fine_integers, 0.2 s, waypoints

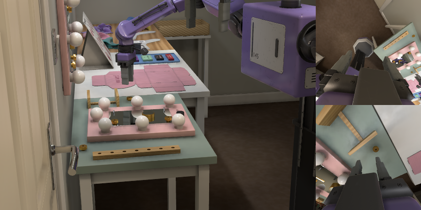R 408 -637 102, 0 1 -100, -61 -79 -1, 43. L 420 180 454, 0 0 -100, 46 -89 0, 94. Base. Camera 968 1364 662, -31 -90 -31, -94 33 -2
40757,-63690,10158,-29673,10135,15,4341,41957,17955,45368,30482,7489,14,9400,0,0,0

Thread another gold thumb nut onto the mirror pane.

39332,-66928,7178,-29976,9443,102,4341,41974,18014,45340,30483,7488,13,9400,-7,1,-7
